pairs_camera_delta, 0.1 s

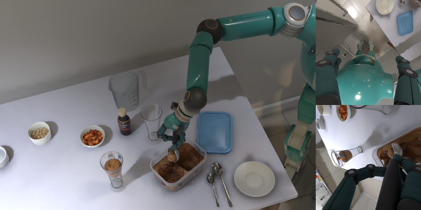R 12 129 1783, -47 63 62, 86 19 46, 16, tips 0 25 113, 12 64 144, -12 51 147. L 558 -145 1601, 7 60 80, -88 -34 33, 126, tips 0 75 145, 12 -74 147, -12 -74 147. Camera 2443, -6 -61 -79

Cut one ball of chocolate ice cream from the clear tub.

R: position x=+0 y=+3 z=+2 rotation rx=+0.0 ry=-0.1 rz=-0.1 grip=-15 thumb thumb_x=+0 thumb_y=+6 thumb_z=-11 index index_x=+0 index_y=-16 index_z=+2 middle middle_x=+0 middle_y=-2 middle_z=+0 | L: position x=+0 y=+0 z=+0
